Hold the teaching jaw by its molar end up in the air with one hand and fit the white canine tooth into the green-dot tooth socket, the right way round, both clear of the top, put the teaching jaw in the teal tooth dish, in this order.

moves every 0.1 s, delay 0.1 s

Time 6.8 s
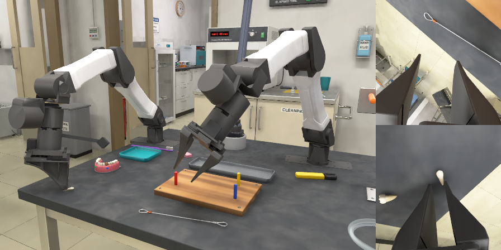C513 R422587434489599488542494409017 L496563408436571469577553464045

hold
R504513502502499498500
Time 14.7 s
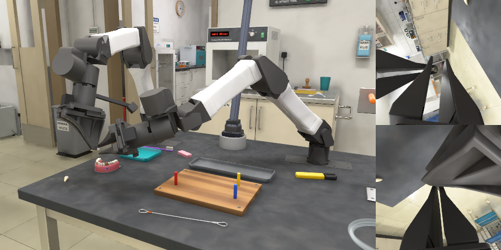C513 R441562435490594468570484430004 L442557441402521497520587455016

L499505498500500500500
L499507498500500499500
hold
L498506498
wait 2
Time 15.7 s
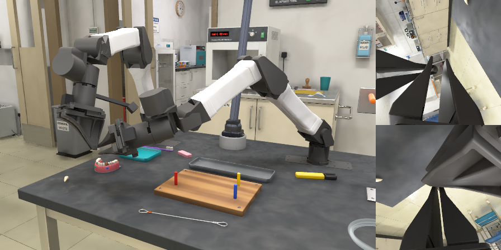C513 R441562435490594468570484430004 L442557441402521497520587455016

L499506498500500499497
hold
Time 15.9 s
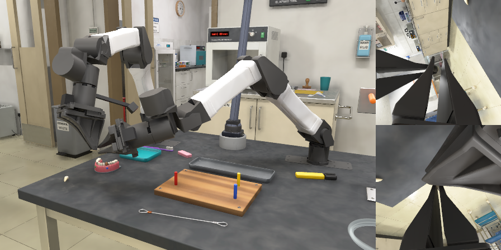C513 R441562435490594468570484430004 L442557441402521497520587455012

L499507498500500498497
hold
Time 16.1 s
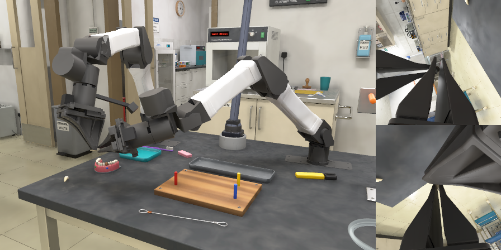C513 R441562435490594468570484430004 L442557441402521497520587455007

hold
hold
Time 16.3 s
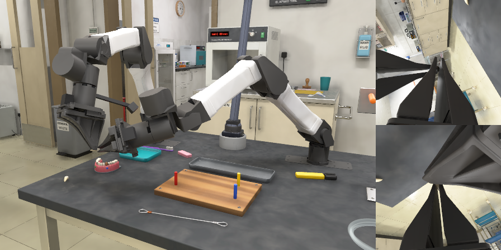C513 R441562435490594468570484430004 L442557441402521497520587455006

hold
L499507498500500499506
hold
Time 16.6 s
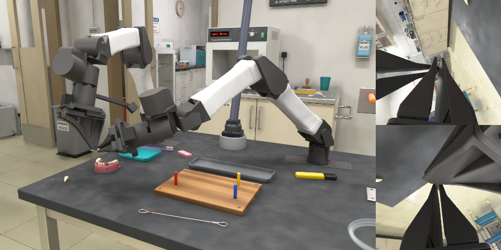C513 R441562435490594468570484430004 L442557441402521497520587455006

hold
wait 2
R503496501499499499518
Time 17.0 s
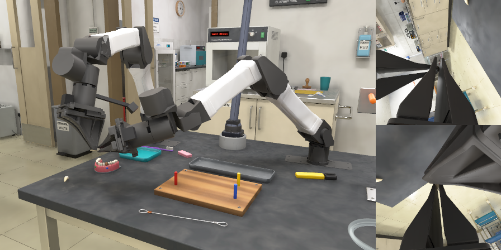C513 R441562435490594468570484430004 L442557441402521497520587455006

hold
hold
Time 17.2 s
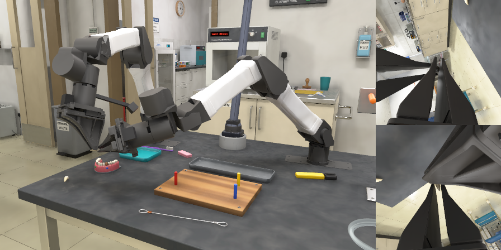C513 R441562435490594468570483430008 L442557441402521497520587455006

hold
R500496501500499500505
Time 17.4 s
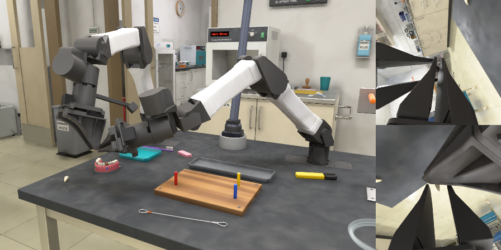C513 R441562435490594467570483430022 L442557441402521497520587455006

R497494500501500499500
R496491500501500499504
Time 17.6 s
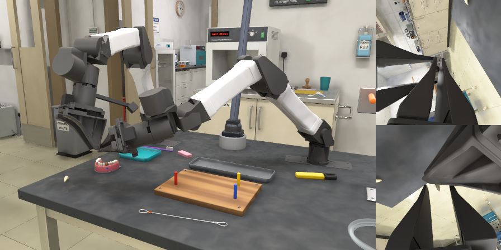C513 R441562435490594468570483430027 L442557441402521497520587455006

R495487498
R495490499
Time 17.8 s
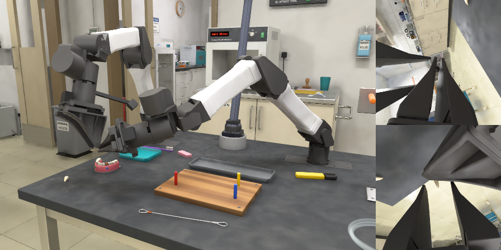C513 R441559435490594468570483430031 L442557441402521497520587455006

R497495500
hold
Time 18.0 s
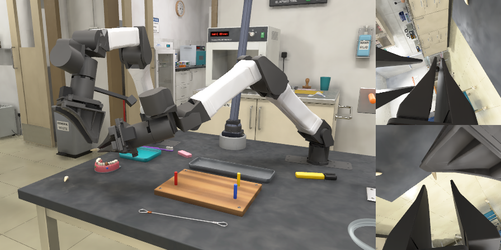C513 R440557435490594467569483430031 L442557441402521497520587455006

hold
hold
R494491506497496504500 L513501504505500496500
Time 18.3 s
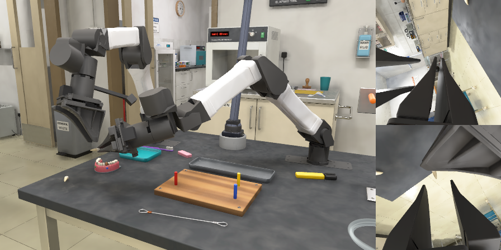C513 R440557435490594468569483430031 L442557441402521497520587455006

R492481514493492508500 L525495508509500492500
R496481528490488513500 L532488508514500489500
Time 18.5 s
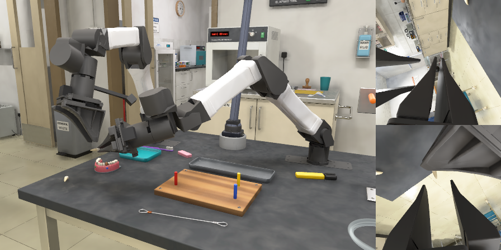C513 R440557435490594467570484431031 L442557441402521497520587455006

R503487540488485515500 L530479504515500488500
R506501550489485516500 L527474502516500488500
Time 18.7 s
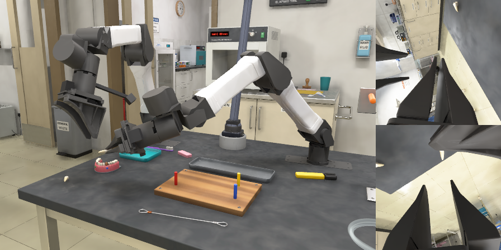C513 R439554439486591462576485436031 L448558443404529499527588462006

R507514555490485516500 L528476503517500487500
R510526558491486516500 L528475504517499488500
